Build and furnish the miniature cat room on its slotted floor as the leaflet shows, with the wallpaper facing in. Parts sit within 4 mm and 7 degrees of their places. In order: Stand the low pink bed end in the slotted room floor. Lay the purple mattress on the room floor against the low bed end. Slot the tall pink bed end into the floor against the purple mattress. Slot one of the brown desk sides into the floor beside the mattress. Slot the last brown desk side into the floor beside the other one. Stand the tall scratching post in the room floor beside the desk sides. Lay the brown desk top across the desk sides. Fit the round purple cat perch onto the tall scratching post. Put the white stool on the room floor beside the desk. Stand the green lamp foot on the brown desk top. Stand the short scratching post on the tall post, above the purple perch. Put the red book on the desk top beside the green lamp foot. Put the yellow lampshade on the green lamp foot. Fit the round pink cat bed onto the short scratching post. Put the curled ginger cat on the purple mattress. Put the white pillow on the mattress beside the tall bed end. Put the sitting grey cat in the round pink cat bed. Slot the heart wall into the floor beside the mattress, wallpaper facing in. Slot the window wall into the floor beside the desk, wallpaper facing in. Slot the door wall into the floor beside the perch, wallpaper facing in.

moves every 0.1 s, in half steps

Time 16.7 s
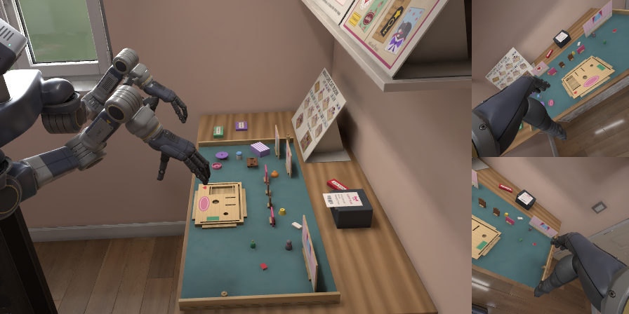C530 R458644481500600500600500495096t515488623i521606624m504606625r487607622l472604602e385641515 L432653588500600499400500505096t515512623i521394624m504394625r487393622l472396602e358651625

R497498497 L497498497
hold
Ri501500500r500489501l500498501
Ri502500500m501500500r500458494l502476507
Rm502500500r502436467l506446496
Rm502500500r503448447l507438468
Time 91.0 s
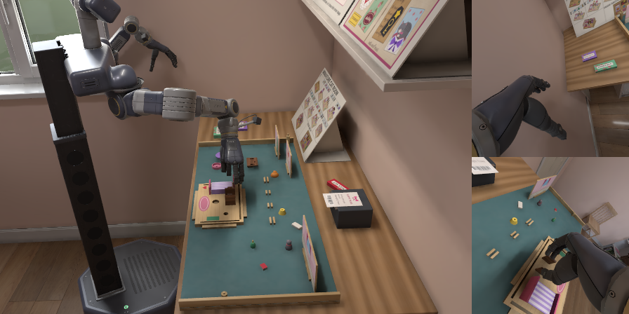C530 R492697563497600502518502402029t515525625i524568626m506568625r490540566l479539560e454614527 L408653741500600500409500458096t515512623i521394624m504394625r487393622l472396602e325651739

R542490573506464497500e533518529
R542490573506464500500e532514530
R544488572504464499500e532504536
R544488572506464497500e530500540
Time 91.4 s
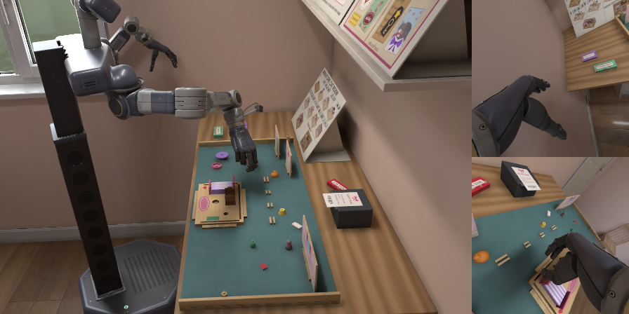C530 R502695580497600504543505410029t515525625i524568626m506568625r490540566l479539560e461616534 L408652741500600500409500458096t515512623i521394624m504394625r487393622l472396602e325651738

R542490573506464497500e526506533
R544490572506464497500e525516532
R542488573506466497500
R542488573506466497500
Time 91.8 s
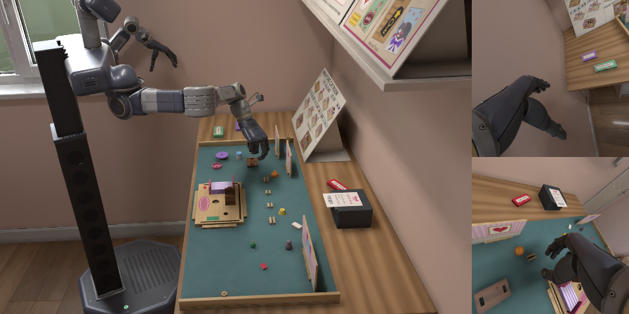C530 R511693594496600507563508423029t515525625i524568626m506568625r490540566l479539560e467618542 L408653741500600500409500458096t515512623i521394624m504394625r487393622l472396602e325651738

R542488573506464497500
R544490572507464496500e518504533
R544490572507464496500e518504536
R542488570507464496500e516506534
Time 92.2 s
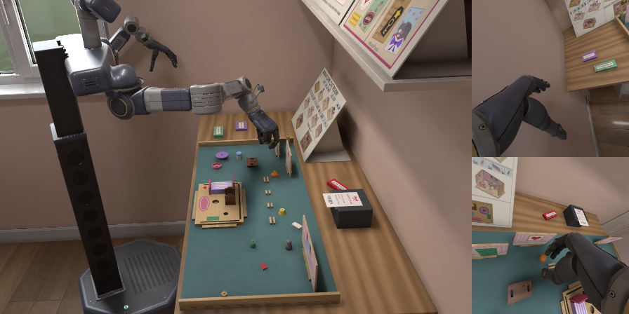C530 R522691612496599510584509446029t515525625i524568626m506568625r490540566l479539560e471619549 L408653741500600500409500458096t515512623i521394624m504394625r487393622l472396602e325651738

R541488572507466496500e516508537
R544490572506466494500e516508540
R544490572506464494500
R542488570506464494500
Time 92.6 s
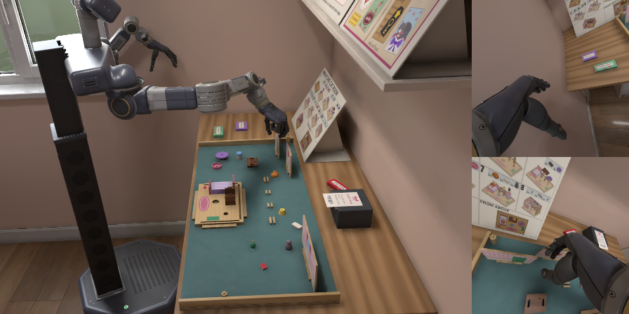C530 R531688629495599513595509470029t515525625i524568626m506568625r490540566l479539560e474621558 L408653741500600500409500458096t515512623i521394624m504394625r487393622l472396602e324651738

R541488572506466494500
R542490573507466496500
R542494573509466495500e510520546
R542500570507466493500e509520550
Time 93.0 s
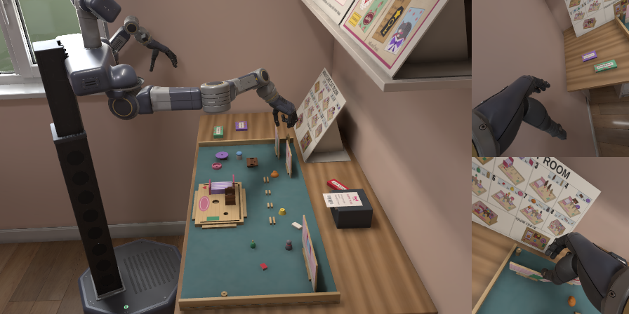C530 R541687645495598516600506497029t515525625i524568626m506568625r490540566l479539560e477625567 L408653741500600500409500458096t515512623i521394624m504394625r487393622l472396602e324651738

R538508569507464493500e507528551
R534518570507466493500
R525538564507470493500
R517556556506474494500
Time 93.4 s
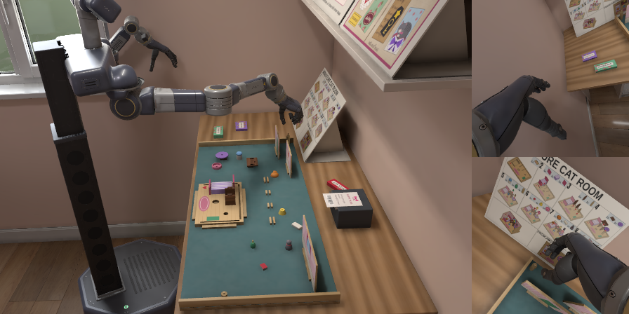C530 R548693660494598519598502521029t515525625i524568626m506568625r490540566l479539560e478633579 L408653741500600500409500458096t515512623i521394624m504394625r487393622l472396602e324651738

R506558533504482496500
R495548513
R493530501
R493514498501500499500
